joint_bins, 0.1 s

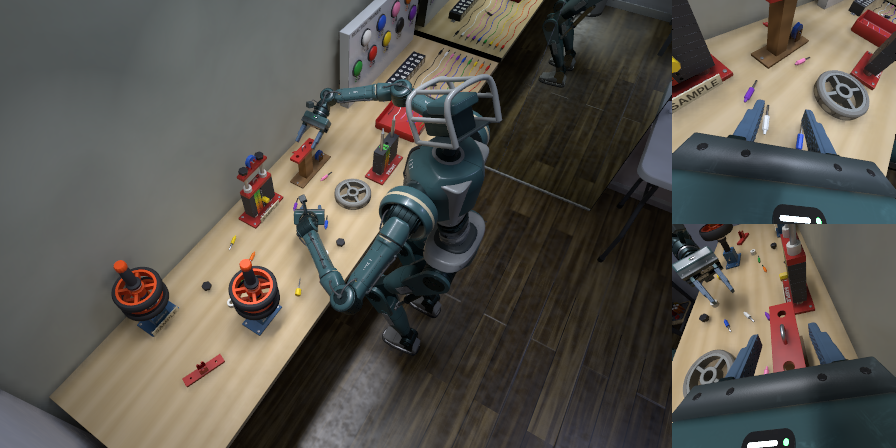R joints 88 19 -106 45 -18 62 -89, 621 -29 178, -1 85 -52, 100 1 1, 66. L joints 9 62 -22 117 90 -41 143, 442 197 109, 45 -71 -54, -84 -54 0, 53. Torso joints 371. Base. Camera -249 1058 1521, 33 -49 -81, -84 -54 -1

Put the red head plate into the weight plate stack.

126 127 129 126 128 128 126 153 128 128 128 128 128 128 128 123 128 128 128 128
